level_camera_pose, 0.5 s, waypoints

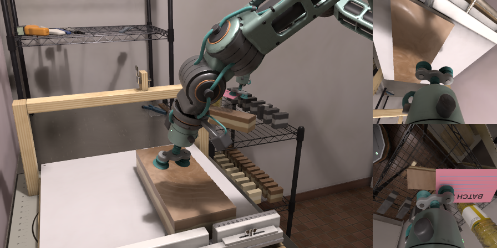R 214 420 1413, -16 98 9, -96 -18 23, 0. L -30 326 631, -29 93 21, -85 -16 -50, 40. Camera 537, 0 36 93, 100 0 0
R553605603484598509404482523000 L493581408471593521415484450040

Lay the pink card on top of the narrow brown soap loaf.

R551613611490599505408489538000 L494594381475586544409493460040
